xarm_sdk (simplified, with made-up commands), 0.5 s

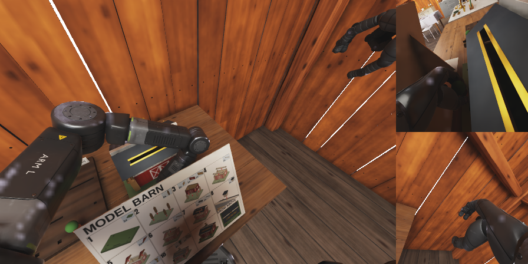R 407 -371 1291, 50 9 -86, 85 15 50, 51, tips 15 14 124, 24 80 125, 6 80 125, -10 40 66, -22 39 60. L 354 94 871, 16 20 -97, 76 -65 -1, 16, tips 14 -35 125, 23 -67 125, 4 -65 123, -10 -40 66, -22 -39 60. Base. Head -4 46. Camera 77 -8 1431, 68 -4 -73, -7 -100 0
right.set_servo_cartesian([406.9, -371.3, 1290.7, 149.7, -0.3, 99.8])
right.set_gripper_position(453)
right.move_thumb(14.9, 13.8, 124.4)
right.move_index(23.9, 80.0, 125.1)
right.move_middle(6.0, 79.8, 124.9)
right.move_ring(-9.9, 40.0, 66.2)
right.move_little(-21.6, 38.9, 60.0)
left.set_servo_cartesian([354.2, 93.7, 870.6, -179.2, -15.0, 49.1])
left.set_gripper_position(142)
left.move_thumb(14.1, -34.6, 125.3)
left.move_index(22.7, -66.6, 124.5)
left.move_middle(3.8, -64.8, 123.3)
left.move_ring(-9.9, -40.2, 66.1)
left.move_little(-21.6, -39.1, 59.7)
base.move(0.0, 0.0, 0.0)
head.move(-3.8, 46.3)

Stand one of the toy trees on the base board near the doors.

right.set_servo_cartesian([406.8, -371.0, 1290.8, 149.7, -0.2, 99.9])
right.set_gripper_position(455)
right.move_thumb(14.7, 13.3, 124.6)
right.move_index(23.9, 79.8, 125.1)
right.move_middle(6.0, 79.6, 124.9)
right.move_ring(-10.0, 40.1, 66.0)
right.move_little(-21.4, 39.7, 59.5)
left.set_servo_cartesian([402.9, 15.8, 865.1, -179.8, -14.8, 48.7])
left.set_gripper_position(12)
left.move_thumb(14.1, -51.6, 120.0)
left.move_index(21.6, -60.2, 123.0)
left.move_middle(4.4, -57.5, 120.0)
left.move_ring(-10.8, -40.2, 66.2)
left.move_little(-21.4, -39.1, 59.7)
